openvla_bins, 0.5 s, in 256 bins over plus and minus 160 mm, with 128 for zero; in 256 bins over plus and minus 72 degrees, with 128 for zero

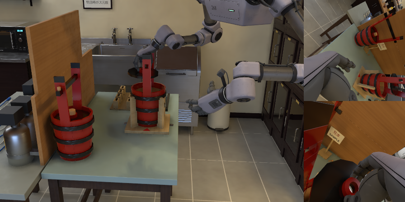R -45 -172 1742, -6 91 41, -99 -9 6, 35, tips 15 21 124, 23 71 125, 5 72 125, -12 43 56, -28 40 51. L 190 -29 1262, -13 -28 95, 73 -68 -11, 96, tips 15 12 123, 26 -105 124, 5 -106 125, -16 -106 122, -40 -102 103. Base. Camera 795, 0 -93 -37

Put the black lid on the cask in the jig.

145 136 130 125 130 124 54 128 128 128 128 128 128 128 128 128 128 128 128 128 128 128 128 128 128 128 128 128 255 128 128 128 128 128 128 128 128 128 128 128 128 128 128 128 128 128 128
